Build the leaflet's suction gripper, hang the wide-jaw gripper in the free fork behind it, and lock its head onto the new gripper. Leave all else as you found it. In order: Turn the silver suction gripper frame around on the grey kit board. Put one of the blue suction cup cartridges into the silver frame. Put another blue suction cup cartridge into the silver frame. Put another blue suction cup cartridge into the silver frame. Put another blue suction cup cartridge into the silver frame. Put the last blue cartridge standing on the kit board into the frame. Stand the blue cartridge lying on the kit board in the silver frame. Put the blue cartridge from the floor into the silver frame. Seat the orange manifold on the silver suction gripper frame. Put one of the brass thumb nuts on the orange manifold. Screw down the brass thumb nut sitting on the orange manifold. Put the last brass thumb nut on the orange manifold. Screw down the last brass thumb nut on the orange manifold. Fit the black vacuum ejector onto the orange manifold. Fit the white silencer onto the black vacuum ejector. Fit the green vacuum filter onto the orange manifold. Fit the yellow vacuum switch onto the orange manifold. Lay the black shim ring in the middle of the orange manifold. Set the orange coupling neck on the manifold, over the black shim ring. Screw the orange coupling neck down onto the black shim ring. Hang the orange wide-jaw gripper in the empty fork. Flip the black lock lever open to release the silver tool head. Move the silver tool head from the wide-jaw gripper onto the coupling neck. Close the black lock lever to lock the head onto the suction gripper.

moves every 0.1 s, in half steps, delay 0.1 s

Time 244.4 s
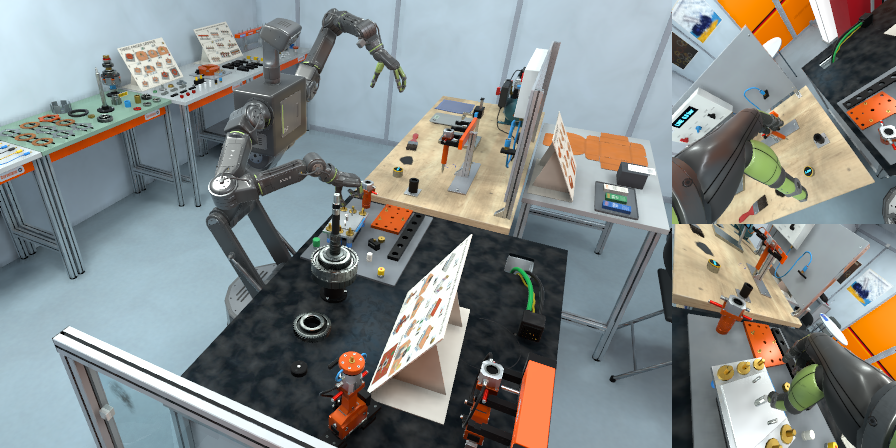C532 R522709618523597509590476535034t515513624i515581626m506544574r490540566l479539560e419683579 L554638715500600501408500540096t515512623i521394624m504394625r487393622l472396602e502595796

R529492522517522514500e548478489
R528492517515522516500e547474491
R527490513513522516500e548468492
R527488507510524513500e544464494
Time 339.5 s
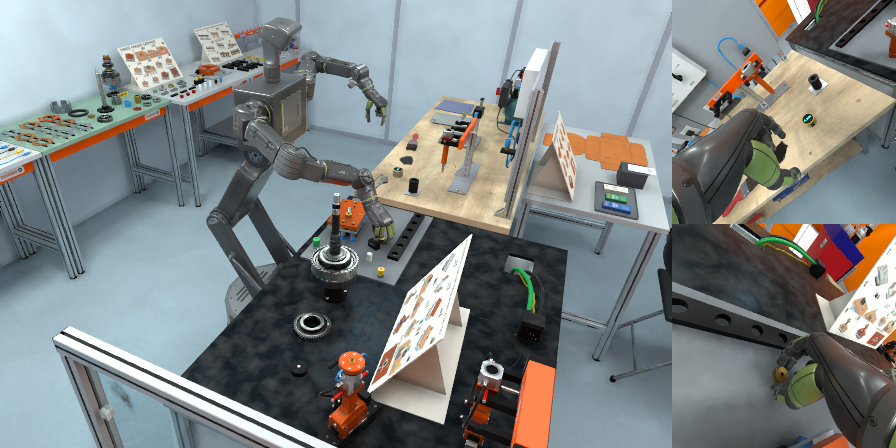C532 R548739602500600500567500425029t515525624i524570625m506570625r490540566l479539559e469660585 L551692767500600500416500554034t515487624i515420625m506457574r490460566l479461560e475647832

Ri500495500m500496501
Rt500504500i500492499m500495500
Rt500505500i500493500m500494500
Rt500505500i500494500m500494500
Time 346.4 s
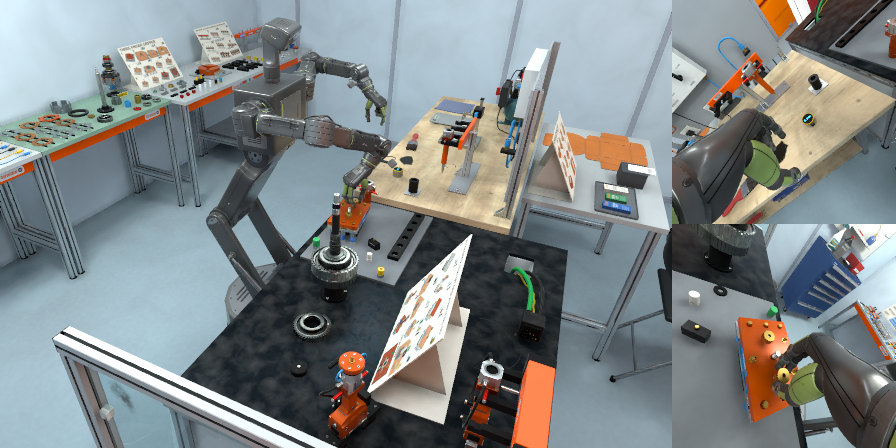C532 R525719632500600500415500447016t515530624i523560625m505561625r490543556l478541551e491644606 L551692767500600500416500554034t515487624i515420625m506457574r490460566l479461560e475648832

hold
hold
R496498499
R496488499
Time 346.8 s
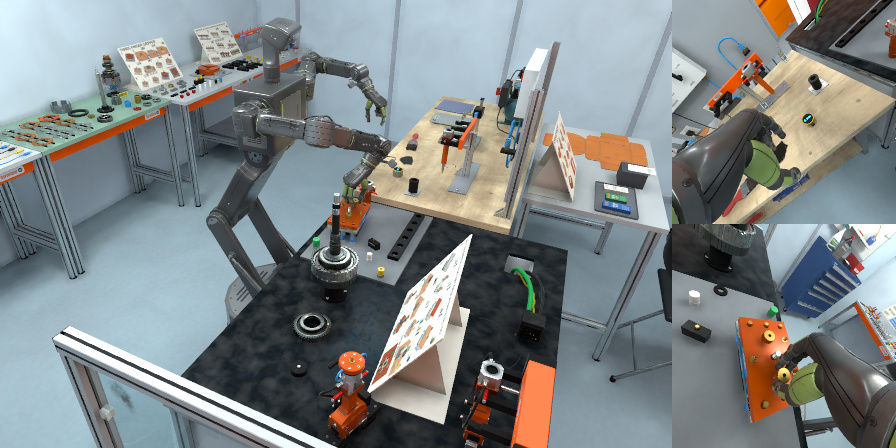C532 R525719632500600500415500447015t516530624i523560625m505561625r490543556l478541551e491644606 L551692767500600500416500554034t515487624i515420625m506457574r490460566l479461560e476648832

R496480499
R496474499t500518494i499491497
R496480499
hold
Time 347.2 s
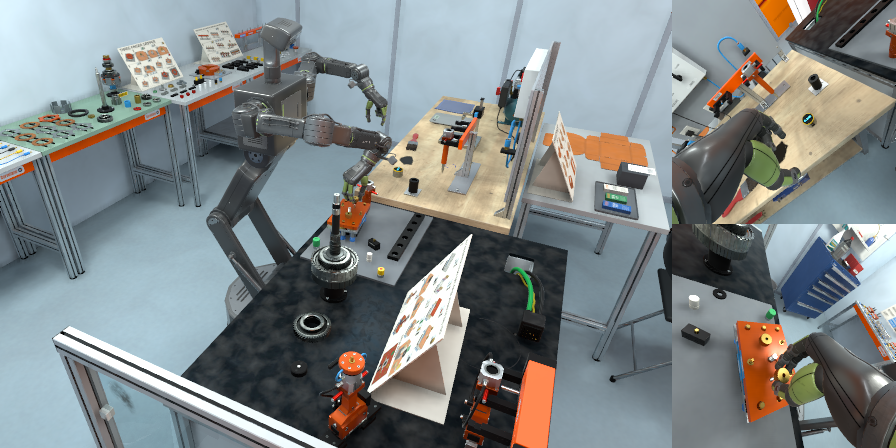C532 R525716632500600500415500447016t515530624i524560625m505562625r490543556l478541551e490642605 L551692767500600500416500554034t515487624i515420625m506457574r490460566l479461560e475648832

hold
hold
hold
hold
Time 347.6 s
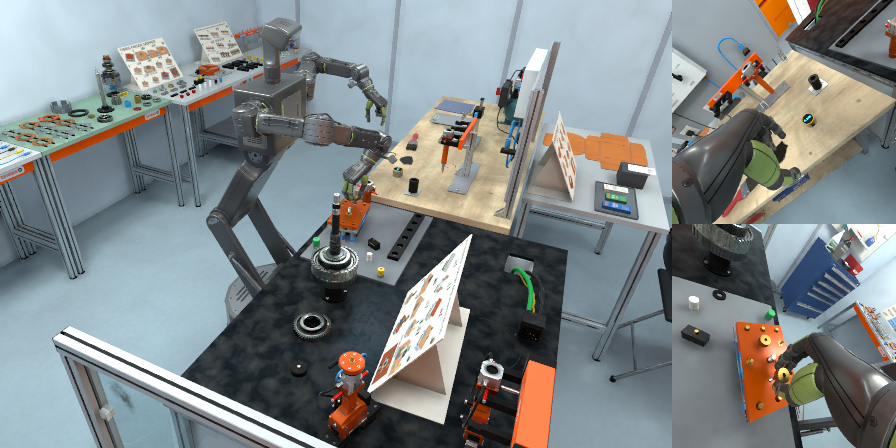C532 R525715631500600500415500447015t514530624i524560625m505562625r490543556l478541551e490642605 L551692767500600500416500554034t515487624i515420625m506457574r490460566l479461560e475648832

R496498499
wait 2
R500502500t502518495
R501508499e506498509
R500512500e506500509
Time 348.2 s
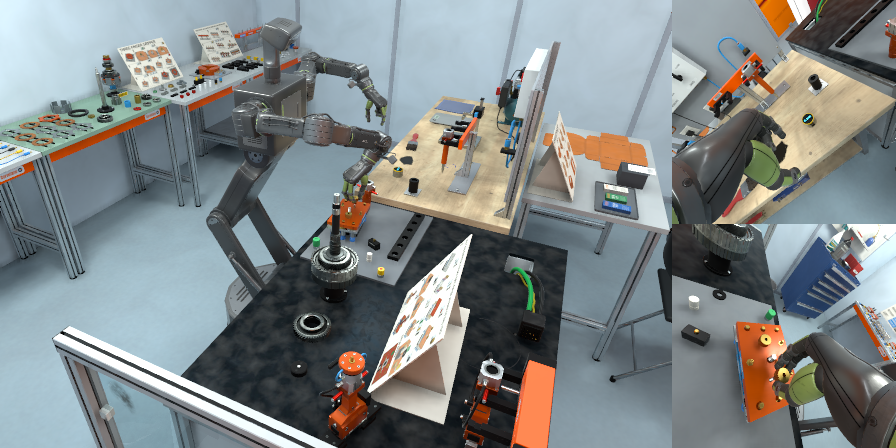C532 R525716632500600500415500447015t514530624i524560625m505562625r490543556l478541551e490642605 L551692767500600500416500554034t515487624i515420625m506457574r490460566l479461560e475648832

R499512499
R497512500
R496510499
R496506499
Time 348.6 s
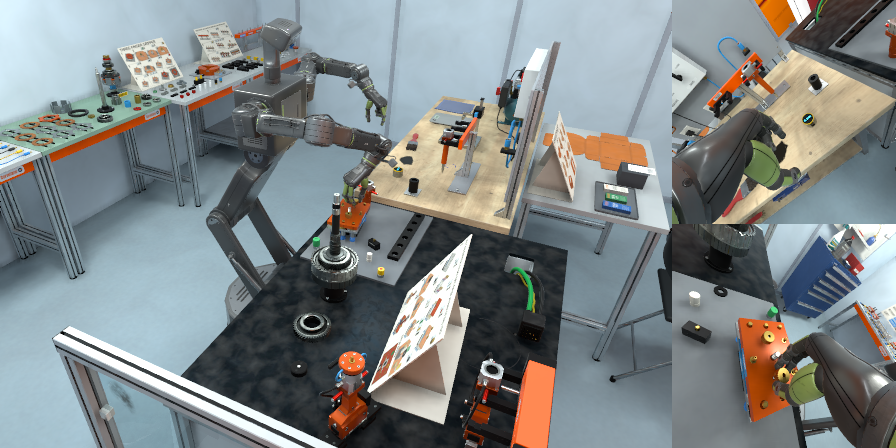C532 R525719632500600500415500447015t514530624i524560625m505562625r490543556l478541551e491643606 L551692767500600500416500554034t515487624i515420625m506457574r490460566l479461560e475648832

hold
hold
hold
Rt503518494
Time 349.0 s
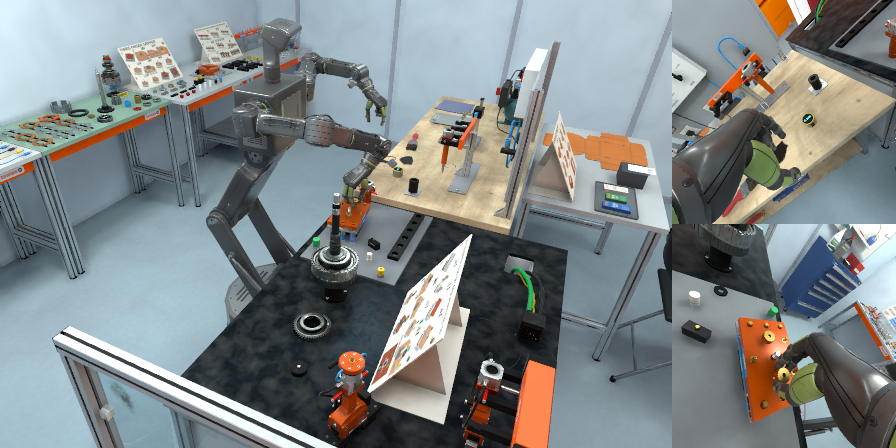C532 R525719632500600500415500447015t514530624i524560625m505562625r490543556l478541551e491643606 L551692767500600500416500554034t515487624i515420625m506457574r490460566l479461560e475648832

hold
hold
hold
R497504497
R497502500
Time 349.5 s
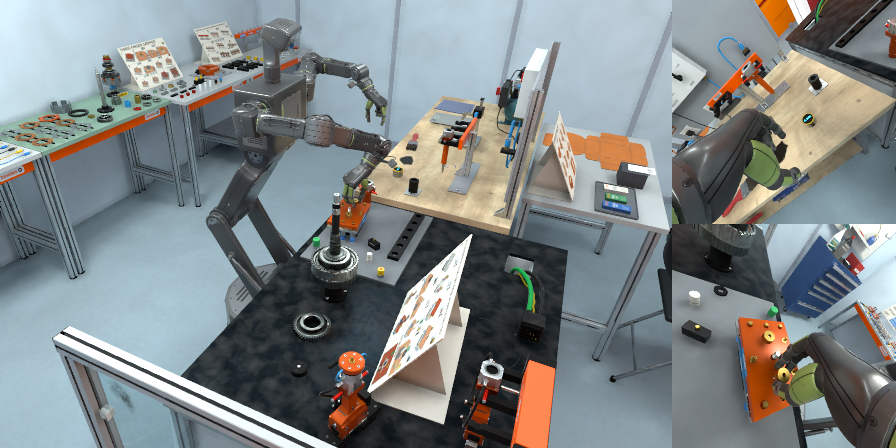C532 R525719632500600500415500447015t515530624i524560625m505562625r490543556l478541551e491643606 L551692767500600500416500554034t515487624i515420625m506457574r490460566l479461560e475648832

R497500500
hold
R497500497
R496498496
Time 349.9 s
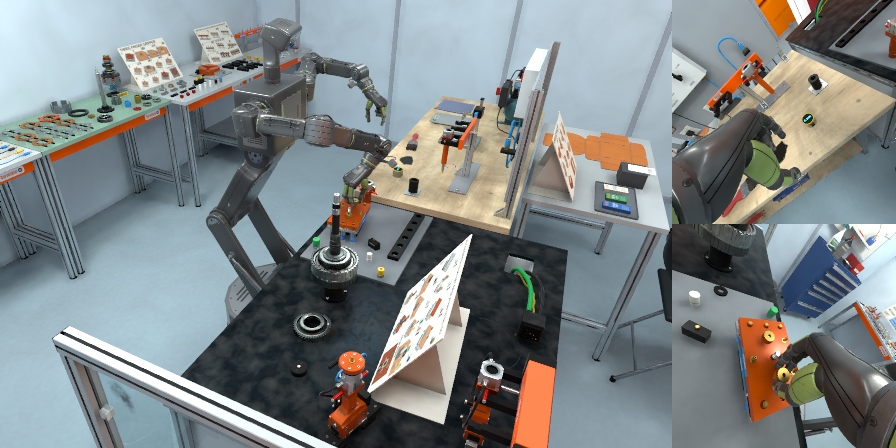C532 R525719632500600500415500447015t515530624i524560625m505562625r490543556l478541551e491643606 L551692767500600500416500554034t515487624i515420625m506457574r490460566l479461560e475648832

R497498497
R496498499
R496496501
R496498501
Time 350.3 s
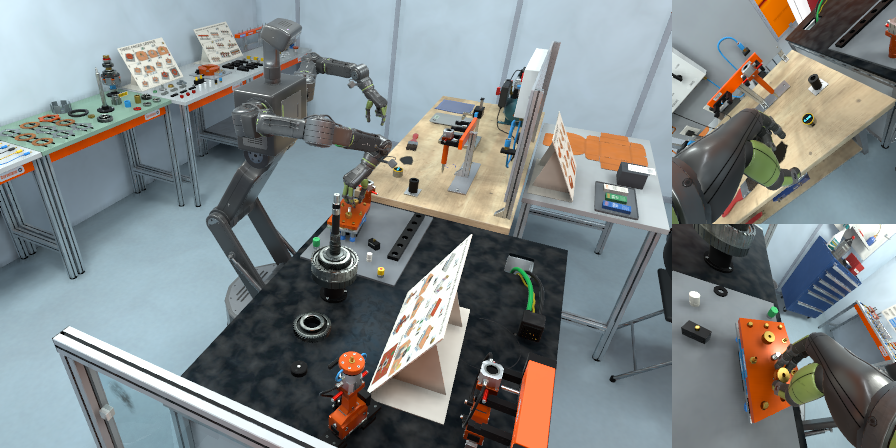C532 R525719631500600500415500447015t515530624i524560625m505562625r490543556l478541551e491643606 L551692767500600500416500554034t515487624i515420625m506457574r490460566l479461560e475648832

R496502501
R496504499
R497504500
R497504500
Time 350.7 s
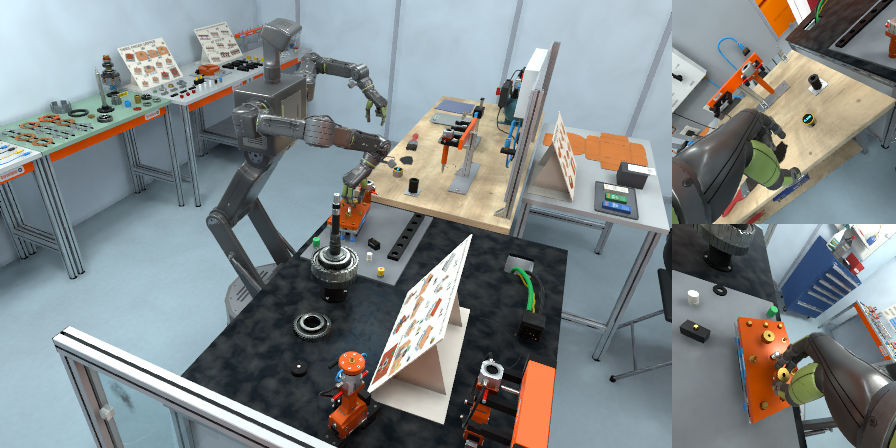C532 R524720632500600500415500447015t516530624i524560625m505562625r490543556l478541551e491644606 L551692767500600500416500554034t515487624i515420625m506457574r490460566l479461560e475648832

R497504500
R499504499
R499504499
R497504500
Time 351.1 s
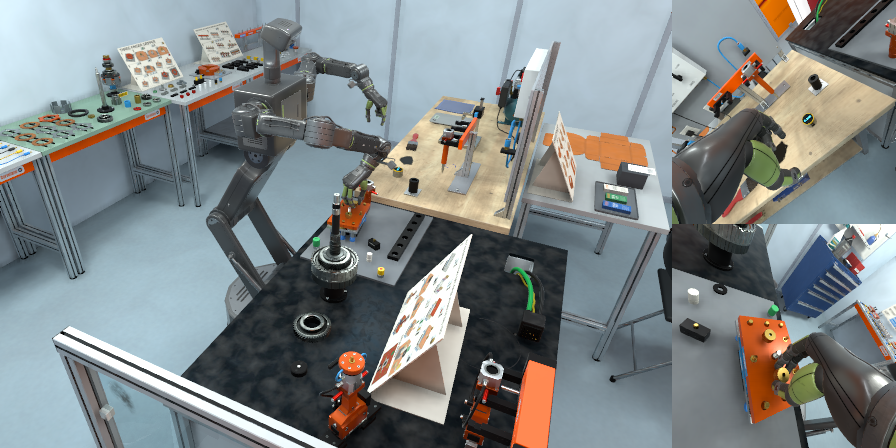C532 R525721632500600500415500447015t516531624i524560625m505562625r490543556l478541551e491645606 L551692767500600500416500554034t515487624i515420625m506457574r490460566l479461560e475648832

R497504500
R497506500
hold
R497506500
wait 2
R496504499500500500500
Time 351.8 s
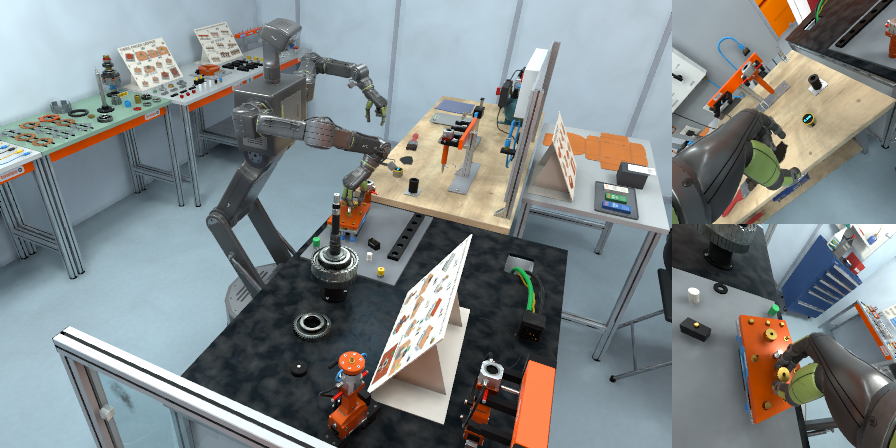C532 R525721632500600500415500447015t516531624i524560625m505562625r490543556l478541551e491645606 L551692767500600500416500554034t515487624i515420625m506457574r490460566l479461560e475648832

hold
R499498499
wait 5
R497502500t500517495i497490497m501491496
hold
hold
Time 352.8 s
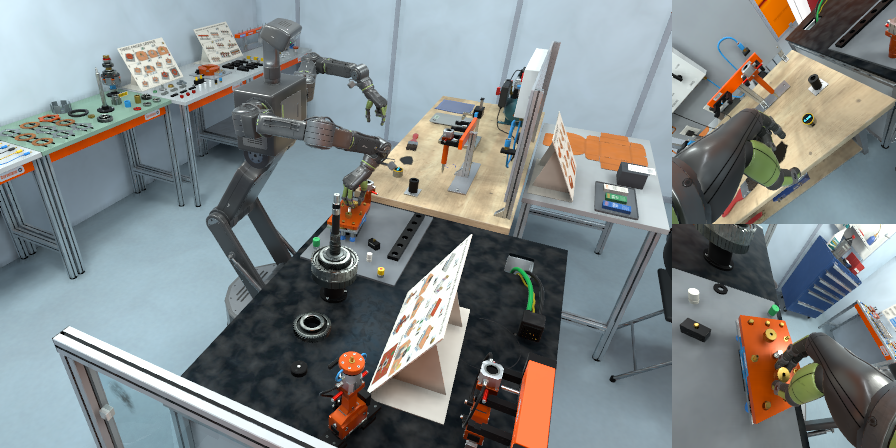C532 R525721632500600499415500447016t516530624i524561626m506562625r490543556l478541551e491645606 L551692767500600500416500554034t515487624i515420625m506457574r490460566l479461560e475648832

hold
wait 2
R499502499501546499500t501521493i498489496m499490496
R499502499501592499500t501522493i498488496e489520483
R499502499500610500500m499489496
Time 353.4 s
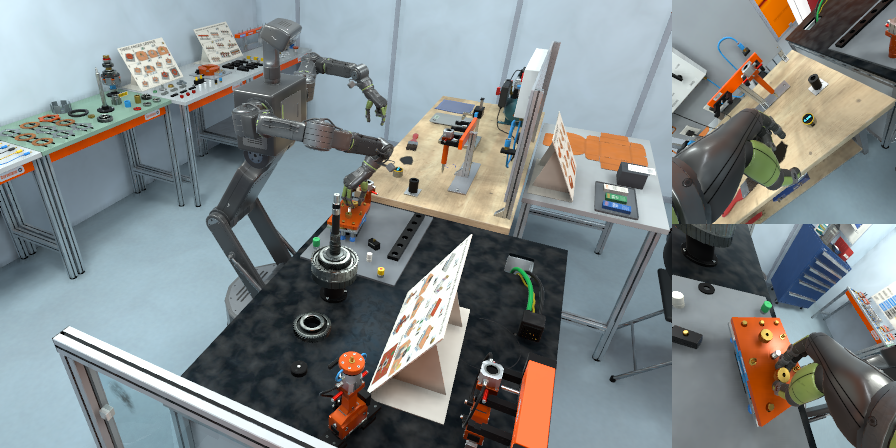C532 R525721631500600500405500468016t514530624i523560626m507562625r490543556l478541551e491646605 L551692767500600500416500554034t515487624i515420625m506457574r490460566l479461560e475648832

R497502500500612500500t503522493e476518467
R497502500500612497500m500488495
R497502500500612497500e450506446
R499502499501612499500
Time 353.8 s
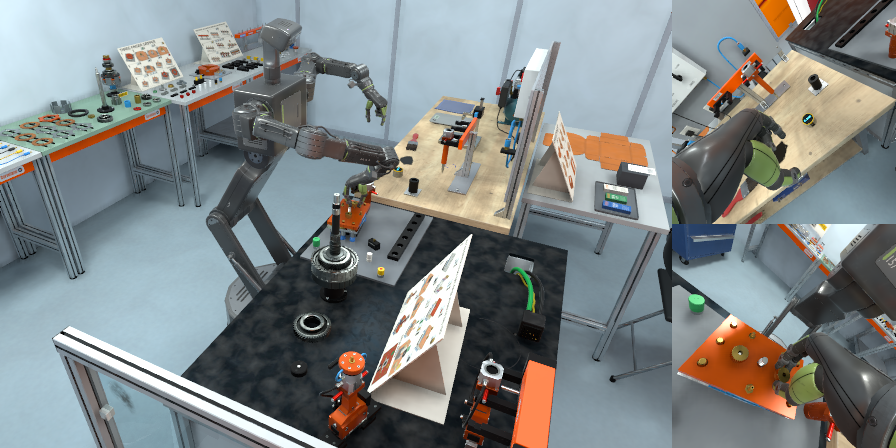C532 R524721631500600499407501538015t514531624i524561626m506562625r490543556l478541551e485650598 L551692767500600500416500554034t515487624i515420625m506457574r490460566l479461560e475649832

R497502497501614499500e429500438
R497504497500614500500
R497504497499614499500e416488445
R497504497500612497500
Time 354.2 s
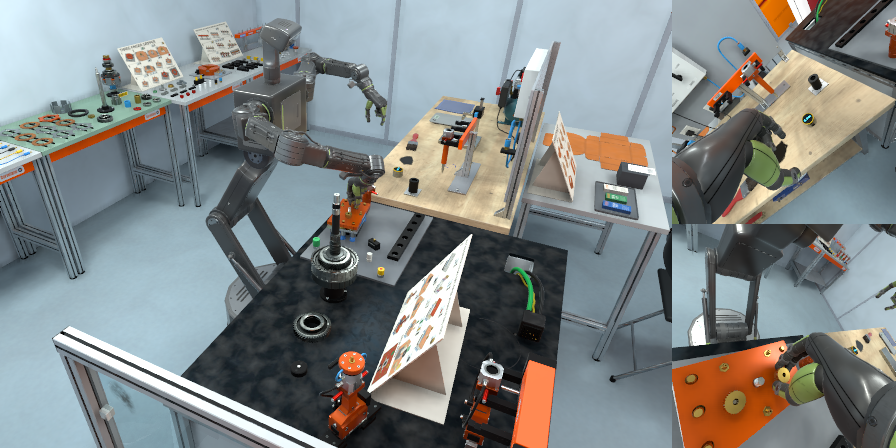C532 R524721631500600499465501594016t514531624i523560626m507562625r490543556l478541551e471650586 L551692767500600500416500554034t515487624i515420625m506457574r490460566l479461560e475649832

R497504497500610497500e423474464
R497504497501598499500
R496504496501582499500t504522493m499489496e466450494
R496504496500572500500t503518495i498491497m499491497
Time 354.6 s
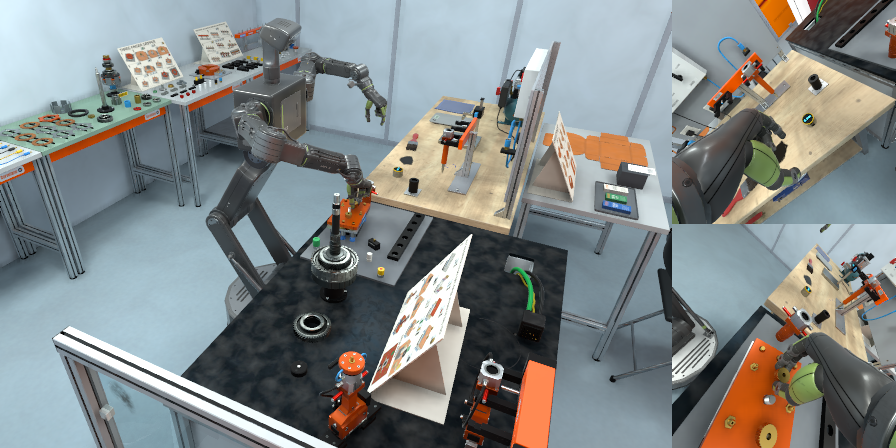C532 R524721632500600500548500588016t514531624i523560626m507562625r490543556l478541551e455644578 L551692767500600500416500554034t515487624i515420625m506457574r490460566l479461560e475648832

R497504497500548500500t501507498i499496499m500496499
R497502497500520500500t500499500i500501500m500501500e496486501
R496494496t500497500i500503500m501503500
R496484496500498500500t500496500i500505500m500505500e487510493
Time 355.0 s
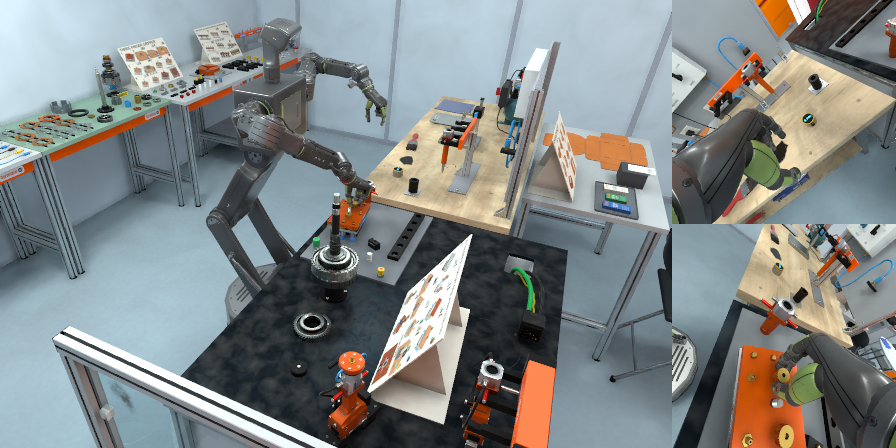C532 R524721632500600500570500571019t514529625i524562626m507564626r490543556l478541551e453634579 L551692767500600500416500554034t515487624i515420625m506457574r490460566l479461560e475648832

R497484497500474500500t500494499i500508499m500506499r500499502l501498502e487536487
R497492497500444500500t501497500i500507499r500498506l500498505e506556492
R497498497501426501500i500503500m499501500r500498504
R500496500501412501500r500497504
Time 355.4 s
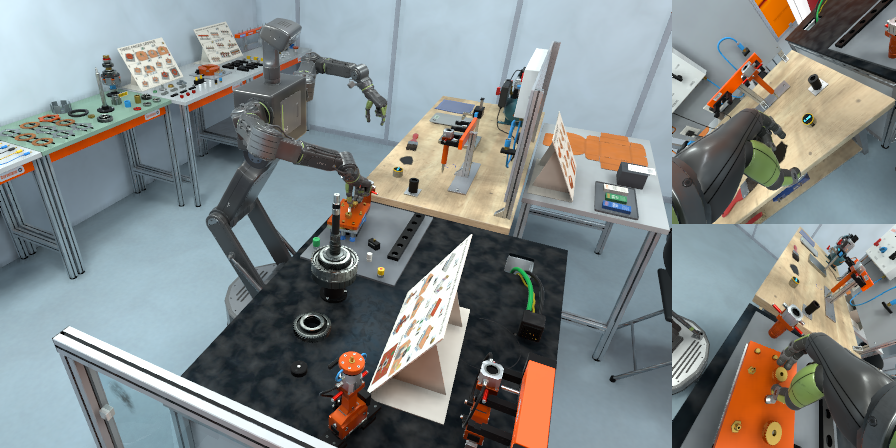C532 R524719631500600499549501587031t515524624i524570625m507570625r490541560l478539554e452641577 L551692767500600500416500554034t515487624i515420625m506457574r490460566l479461560e475648832

R500498500500400500500i500498500r500498504l501500502e568534526
R500498500501394499500l501500502
R500498500501392501500e583512548
R499498501501392501500r500500502l500500502
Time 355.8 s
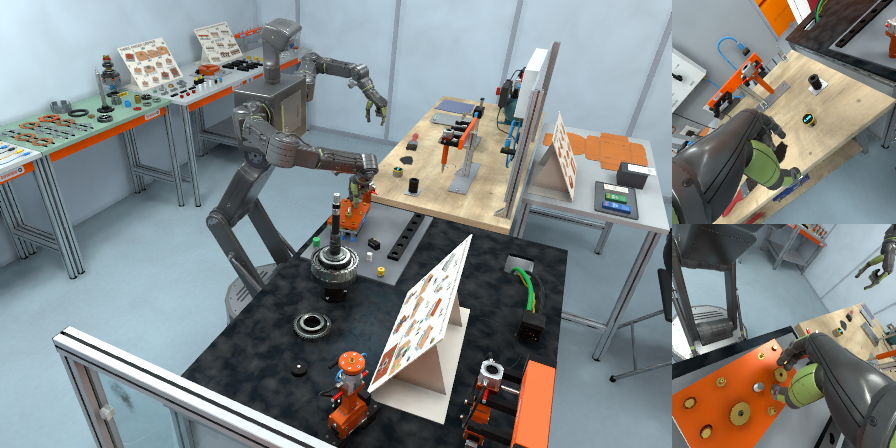C532 R524719631501600500477500597029t515524625i524569625m506569625r490539564l479539557e464649582 L551692767500600500416500554034t515487624i515420625m506457574r490460566l479461560e475648832

R499498501500392500500r500501501e581502561
R499498499497392500500r500501501l500500502
R499498496497392500500r500501501e559494557
R497500497499392501500
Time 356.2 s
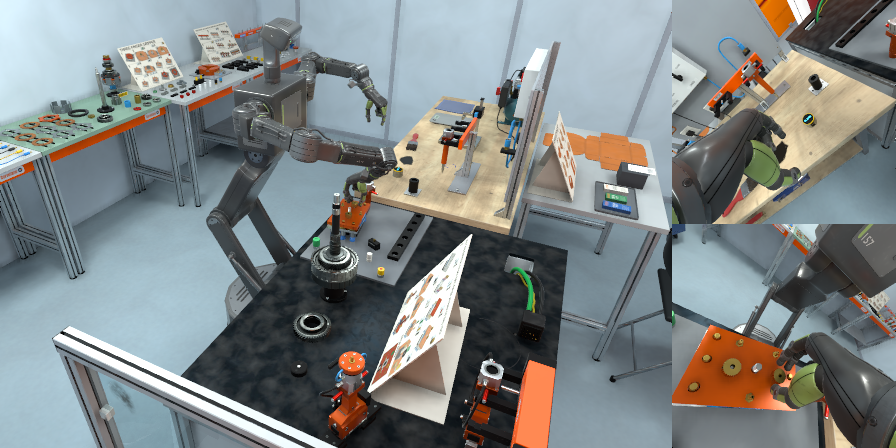C532 R525719631501600501420500560029t515524625i524569625m506569625r490540565l478539559e481650594 L551692767500600500416500554034t515487624i515420625m506457574r490460566l479461560e475648832

R499498499497392500500e542486549
R499498499499394499500
R497498497499400499500t500501500e521480527
R497504497497438500500t500507498i500497499m500497499r500500499l501500499
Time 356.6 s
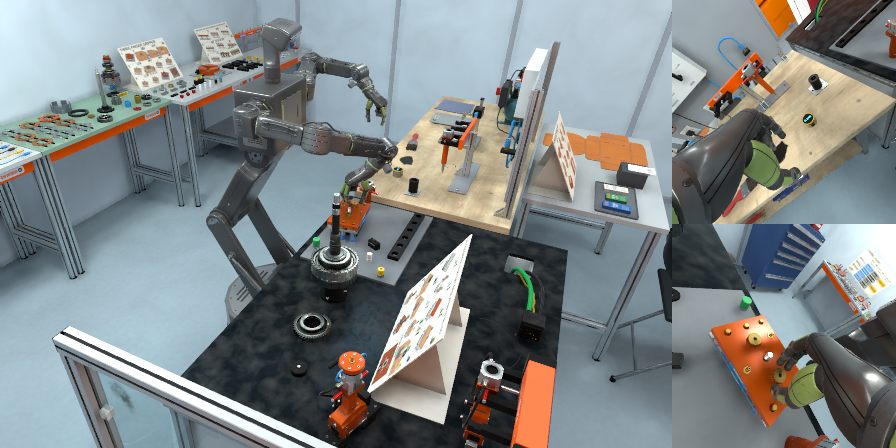C532 R525719632500600501403500475029t515524625i524569625m506569625r490540566l478539560e489648603 L551692767500600500416500554034t515487624i515420625m506457574r490460566l479461560e475648832

R499510499497476500500t500505500i500496500m500495500r499500500l501500500
Rt500504500i500496500r500500501
R499502499500498500500t500497501i500497501m500496501r500500501
Ri500496500m500495500
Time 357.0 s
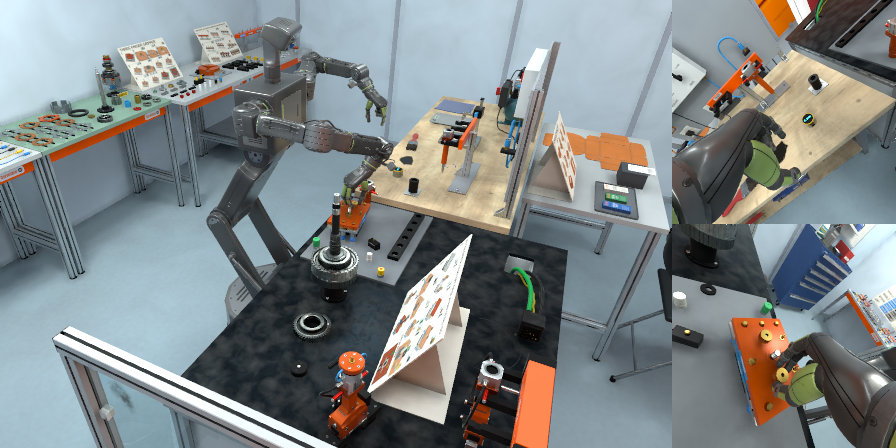C532 R525721632500600499410500457021t515529624i524565625m506565625r490540566l479539559e490647605 L551692767500600500416500554034t515487624i515420625m506457574r490460566l479461560e475648832

Ri500495500m501500500
Ri500494500m500501499
Rt500506499i500498500m500497499r500500499
Rt501514497i499495498m500492498r500500497l500500498
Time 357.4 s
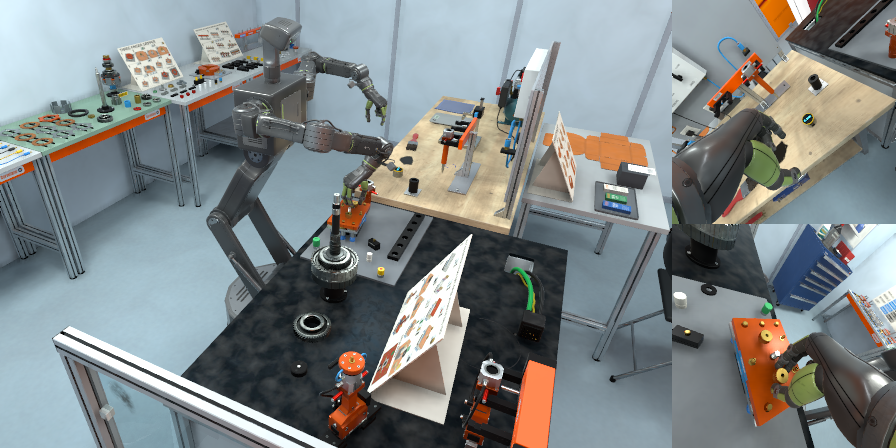C532 R524721631500600499410500456022t515526625i524561626m506564626r490540566l479539560e490647605 L551692767500600500416500554034t515487624i515420625m506457574r490460566l479461560e475648832

R497498500501504499500t502521494i498492496m500489496l500500497
R497498500501538499500t501517495r500500497
R497498500500580500500t501512496i499494497m499491496r500500497l501500497e489514486
R499498499500600500500t501513496i499493498r500500497
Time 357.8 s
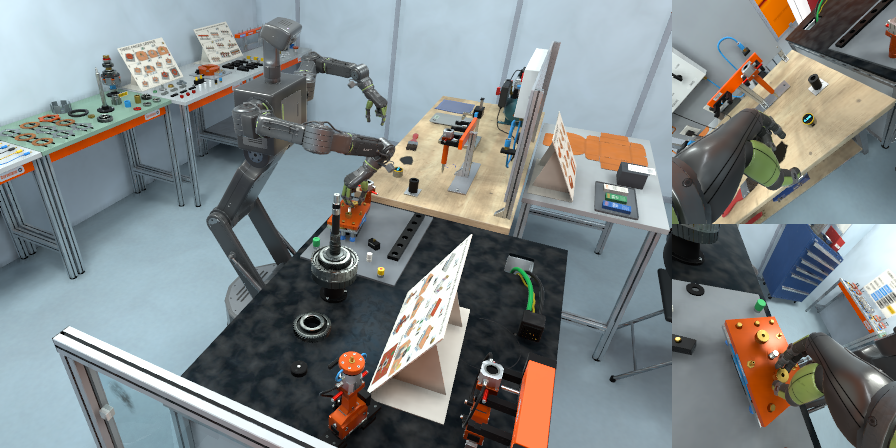C532 R525721631500600500406500466016t515531624i524561625m507563625r490540563l479539557e490648604 L551692767500600500416500554034t515487624i515420625m506457574r490460566l479461560e475648832

R499498499499604499500t501515495m499490496r500500497l501501498e474514467
R497498497500604497500t501517495i498491498m499489496r500500497l500500498
R497498497500604497500t501518494i498490497m500488495l500500498e450502448
R496498499501604499500m500488495r500501497l500500498
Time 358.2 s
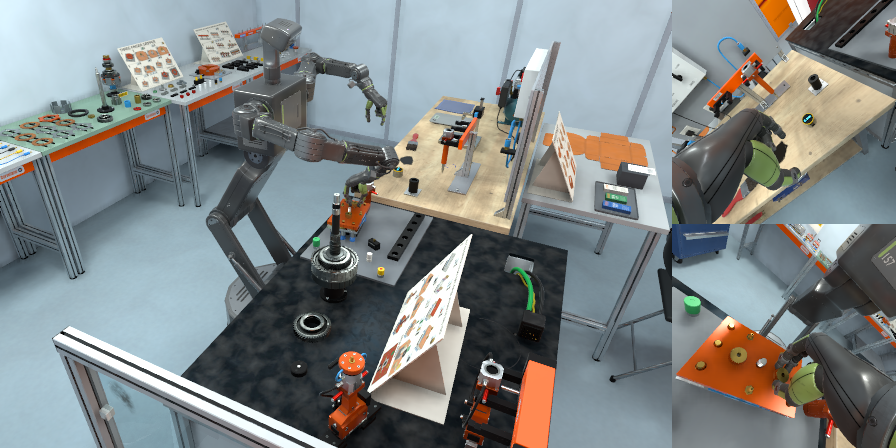C532 R524721631500600499413501550016t515531624i524561625m506562625r490540559l479540554e484651597 L551692767500600500416500554034t515487624i515420625m506457574r490460566l479461560e475649832

R499500499500604500500l500501498e433496445
R497500497499604499500
R497498497499604499500
R497500497500604497500i498491497r499501499l500501499e419486454
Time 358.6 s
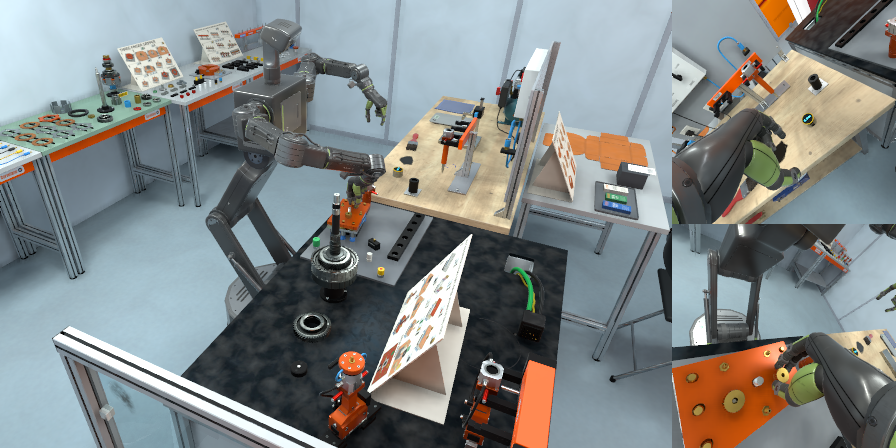C532 R524721631500600499464501593016t515531624i524560625m507562625r490541557l479540552e470651586 L551692767500600500416500554034t515487624i515420625m506457574r490460566l479461560e475649832

R497500497500604497500
R497500497500594497500e435470474
R497500497499584499500r500502499
R497500497499568499500t501512497i499494498m499492497r500501500
